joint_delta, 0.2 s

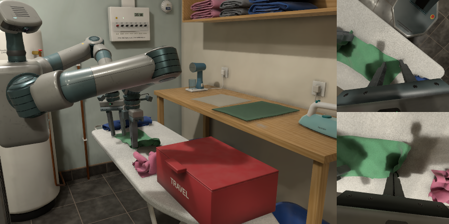R joints 106 27 -113 125 -87 70 95, 466 -90 898, 0 0 -100, 0 -100 0, 2. L joints 111 28 -118 132 -94 61 -33, 453 89 900, 8 -8 -99, -70 70 -11, 47. Torso joints 664. Base. Camera 38 -1261 1369, 44 86 -25, 89 -46 -2

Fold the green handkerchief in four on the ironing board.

R500500500500500500500498 L497499499500496499502500 B500500500
